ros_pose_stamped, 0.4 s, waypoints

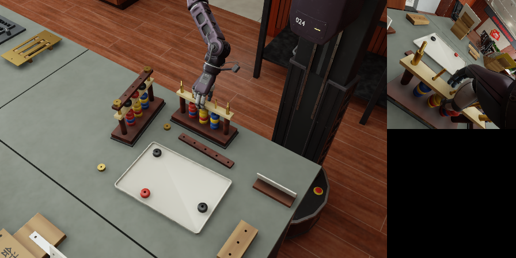R 381 -193 135, 0 -1 -100, 98 19 0, 35, tips 13 15 104, 19 63 105, 5 63 106, -8 34 55, -18 32 49. Base. Camera 1062 458 1061, -46 -48 -75, -72 70 -1
pose: {position: {x: 0.3813, y: -0.1926, z: 0.1355}, orientation: {x: 0.635, y: 0.773, z: -0.002, w: 0.004}}
gripper: {position: 0.0353}
thumb: {thumb_x: 0.0129, thumb_y: 0.0152, thumb_z: 0.1043}
index: {index_x: 0.0195, index_y: 0.0628, index_z: 0.1055}
middle: {middle_x: 0.0055, middle_y: 0.0634, middle_z: 0.1057}
ring: {ring_x: -0.0083, ring_y: 0.0341, ring_z: 0.0549}
little: {little_x: -0.0180, little_y: 0.0321, little_z: 0.0491}
base: {forward: 0.0000, left: 0.0000, turn_left: 0.000}

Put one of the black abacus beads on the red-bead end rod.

pose: {position: {x: 0.3804, y: -0.1932, z: 0.1468}, orientation: {x: 0.635, y: 0.773, z: -0.002, w: 0.004}}
gripper: {position: 0.0355}
thumb: {thumb_x: 0.0128, thumb_y: 0.0147, thumb_z: 0.1044}
index: {index_x: 0.0193, index_y: 0.0635, index_z: 0.1047}
middle: {middle_x: 0.0055, middle_y: 0.0634, middle_z: 0.1058}
ring: {ring_x: -0.0084, ring_y: 0.0341, ring_z: 0.0556}
little: {little_x: -0.0180, little_y: 0.0330, little_z: 0.0501}
base: {forward: 0.0000, left: -0.0002, turn_left: 0.000}
